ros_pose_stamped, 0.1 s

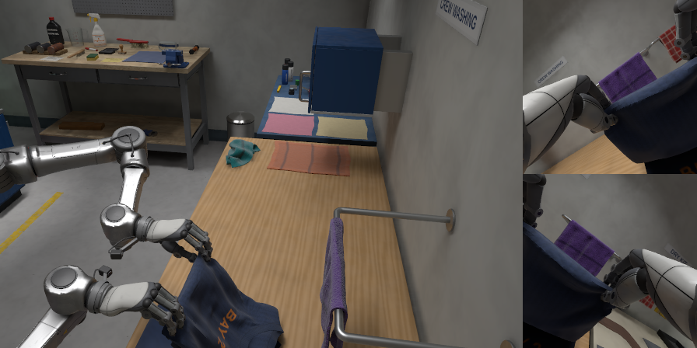R 734 -107 1049, 70 -3 -72, 72 -3 70, 5, tips 16 37 135, 27 58 135, 8 59 137, -11 54 131. L 740 86 1050, 69 -3 -72, -72 3 -69, 3, tips 17 -44 134, 20 -64 136, 6 -62 135, -11 -57 132. Base. Camera 980 -655 1749, -11 85 -51, 99 13 1
right_pose: {position: {x: 0.7337, y: -0.1068, z: 1.0494}, orientation: {x: 0.669, y: 0.641, z: 0.260, w: 0.272}}
right_gripper: {position: 0.0050}
right_thumb: {thumb_x: 0.0163, thumb_y: 0.0374, thumb_z: 0.1352}
right_index: {index_x: 0.0271, index_y: 0.0580, index_z: 0.1349}
right_middle: {middle_x: 0.0078, middle_y: 0.0592, middle_z: 0.1368}
right_ring: {ring_x: -0.0114, ring_y: 0.0537, ring_z: 0.1306}
left_pose: {position: {x: 0.7405, y: 0.0857, z: 1.0501}, orientation: {x: -0.642, y: 0.669, z: -0.271, w: 0.259}}
left_gripper: {position: 0.0028}
left_thumb: {thumb_x: 0.0175, thumb_y: -0.0438, thumb_z: 0.1338}
left_index: {index_x: 0.0196, index_y: -0.0638, index_z: 0.1363}
left_middle: {middle_x: 0.0064, middle_y: -0.0618, middle_z: 0.1354}
left_ring: {ring_x: -0.0113, ring_y: -0.0574, ring_z: 0.1317}
base: {forward: 0.0000, left: 0.0000, turn_left: 0.000}

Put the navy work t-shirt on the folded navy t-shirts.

right_pose: {position: {x: 0.7167, y: -0.1069, z: 1.0292}, orientation: {x: 0.663, y: 0.635, z: 0.274, w: 0.285}}
right_gripper: {position: 0.0000}
right_thumb: {thumb_x: 0.0212, thumb_y: 0.0762, thumb_z: 0.1173}
right_index: {index_x: 0.0220, index_y: 0.0420, index_z: 0.1269}
right_middle: {middle_x: 0.0062, middle_y: 0.0452, middle_z: 0.1303}
right_ring: {ring_x: -0.0113, ring_y: 0.0510, ring_z: 0.1294}
left_pose: {position: {x: 0.7237, y: 0.0862, z: 1.0303}, orientation: {x: -0.636, y: 0.663, z: -0.285, w: 0.273}}
left_gripper: {position: 0.0000}
left_thumb: {thumb_x: 0.0214, thumb_y: -0.0757, thumb_z: 0.1178}
left_index: {index_x: 0.0211, index_y: -0.0406, index_z: 0.1268}
left_middle: {middle_x: 0.0058, middle_y: -0.0519, middle_z: 0.1310}
left_ring: {ring_x: -0.0112, ring_y: -0.0558, ring_z: 0.1311}
